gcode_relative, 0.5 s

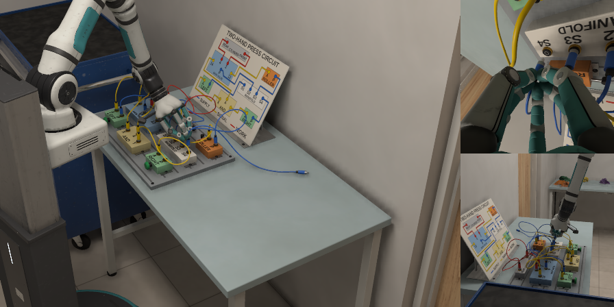R 501 -49 115, 16 -58 -80, 99 6 15, 7, tips 0 -12 148, 11 -4 147, 7 9 147, -6 10 147, -11 -4 147. Base. Camera -770 -1561 1346, 58 59 -55, 71 -70 0

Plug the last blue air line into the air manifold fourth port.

G91 G1 X-3.3 Y-2.9 Z0.8 A1.1 B-1.3 C17.6 S0.0
M100 (middle) 1.9 2.6 1.5
M100 (ring) 0.1 -1.0 -0.4
M100 (little) 1.2 0.0 -0.3
